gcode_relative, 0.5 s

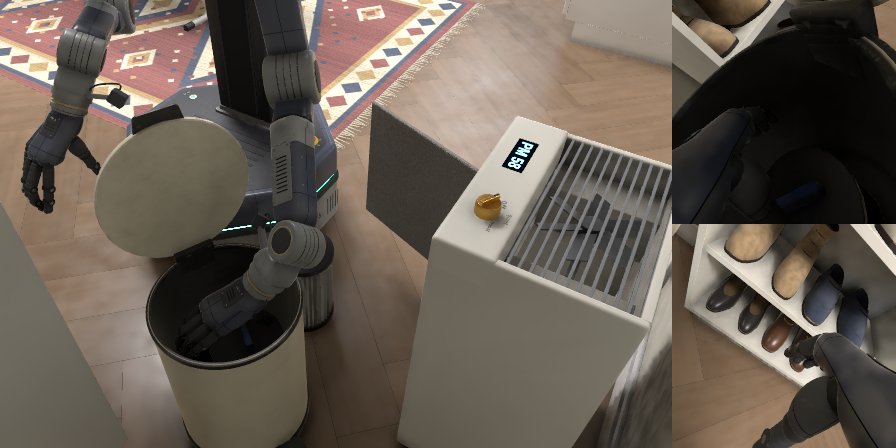R 427 11 393, 0 0 -100, 100 0 0, 96, tips 15 -12 123, 21 106 124, 4 106 125, -13 107 122, -28 104 102. L 457 362 244, 5 -9 -99, -80 59 -9, 96, tips 14 30 113, 21 -119 116, 4 -119 118, -12 -119 115, -28 -115 95. Camera 851 824 1076, -61 -37 -70, -53 85 1

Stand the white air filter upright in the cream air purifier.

T2 G91 G1 X-0.7 Y0.0 Z12.0
T2 M100 (thumb) 0.1 -2.4 1.2
